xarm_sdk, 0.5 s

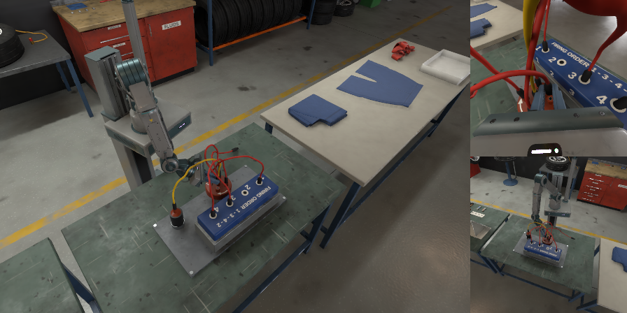R 561 -93 183, 64 52 -57, 64 -77 1, 14. Base. Camera 1021 -712 1117, -36 60 -71, 84 54 4
arm.set_servo_cartesian([561.1, -93.0, 183.1, 179.4, -55.4, 40.1])
arm.set_gripper_position(108)
base.move(0.0, 0.0, 0.0)

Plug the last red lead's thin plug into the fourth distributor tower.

arm.set_servo_cartesian([558.7, -96.6, 167.9, 180.1, -55.1, 39.6])
arm.set_gripper_position(2)
